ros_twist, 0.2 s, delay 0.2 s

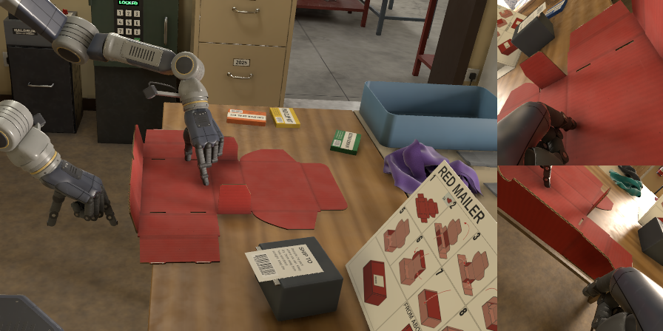R 373 -188 27, 0 0 -100, 100 4 0, 71, tips 15 -12 123, 15 103 125, 6 44 74, -10 40 66, -22 39 60. L 594 51 12, 1 0 -100, -35 94 0, 72, tips 15 13 122, 15 -105 124, 6 -44 74, -10 -40 66, -21 -39 60. Base. Camera 549 -1104 675, 12 86 -49, 99 -9 9

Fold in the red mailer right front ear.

right_twist: {linear: {x: 0.089, y: -0.008, z: -0.003}, angular: {x: -0.13, y: -0.01, z: 0.00}}
right_gripper: {position: 0.042}
right_thumb: {thumb_x: 0.001, thumb_y: 0.033, thumb_z: -0.046}
right_index: {index_x: 0.001, index_y: -0.018, index_z: -0.025}
right_middle: {middle_x: 0.000, middle_y: 0.000, middle_z: 0.000}
right_ring: {ring_x: 0.000, ring_y: 0.000, ring_z: 0.000}
right_little: {little_x: 0.000, little_y: 0.000, little_z: 0.000}
left_twist: {linear: {x: 0.000, y: 0.000, z: 0.000}, angular: {x: 0.01, y: 0.01, z: 0.00}}
left_gripper: {position: 0.057}
left_thumb: {thumb_x: 0.000, thumb_y: 0.000, thumb_z: 0.000}
left_index: {index_x: 0.000, index_y: -0.006, index_z: -0.003}
left_middle: {middle_x: 0.000, middle_y: 0.000, middle_z: 0.000}
left_ring: {ring_x: 0.000, ring_y: 0.000, ring_z: 0.000}
left_little: {little_x: 0.000, little_y: 0.000, little_z: 0.000}
cmd_vel: {linear: {x: 0.000, y: 0.000}, angular: {z: 0.00}}
